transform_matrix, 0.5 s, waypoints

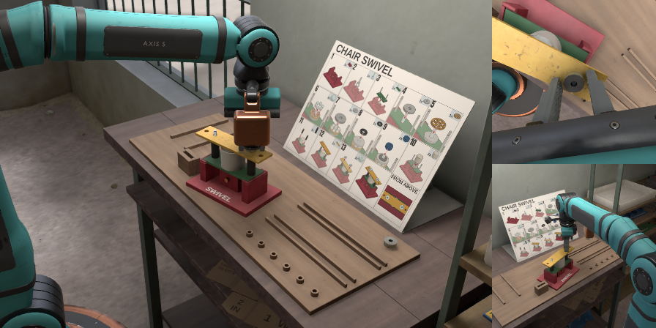R 523 -196 151, 1 0 -100, 73 -68 0, 33. Camera -212 -989 757, 57 63 -52, 74 -67 0
matrix: 0.682 0.731 0.006 0.523 0.731 -0.682 0.005 -0.196 0.008 0.001 -1.000 0.151; gripper: 0.033

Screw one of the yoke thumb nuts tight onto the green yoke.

matrix: -0.432 0.902 0.006 0.523 0.902 0.432 0.001 -0.196 -0.001 0.006 -1.000 0.151
